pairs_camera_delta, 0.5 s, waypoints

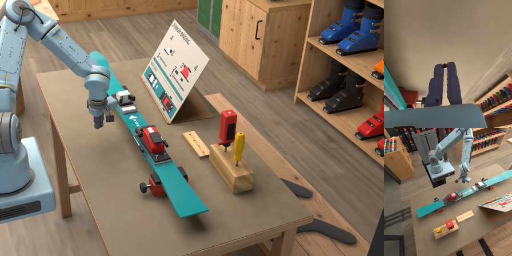R -342 -12 1823, -10 81 58, -66 38 -64, 8. Base. Camera 1069, 5 -84 -55

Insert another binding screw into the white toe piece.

position x=+5 y=-93 z=+80 rotation rx=-18.7 ry=+4.7 rz=-29.2 grip=-8 | base forward=+0 left=+0 turn_left=+0.0
